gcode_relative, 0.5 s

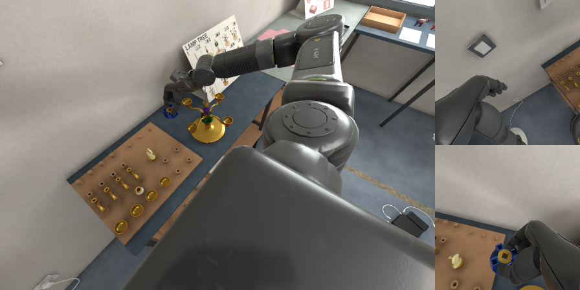R 463 -354 199, 7 46 -88, 99 -15 0, 12, tips 14 27 124, 15 64 125, 7 45 63, -10 42 56, -22 42 51. L 445 241 541, -26 0 -97, -97 0 26, 96, tips 15 12 123, 21 -106 124, 4 -106 125, -13 -107 122, -28 -104 102. Base. Head -55 57. Camera 32 -59 701, 31 -45 -84, -82 -58 0

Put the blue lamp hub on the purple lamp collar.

T1 G91 G1 X-49.6 Y-82.1 Z67.8 A0.3 B0.2 C9.1 S0.0
T2 G91 G1 X-0.3 Y-0.6 Z0.2
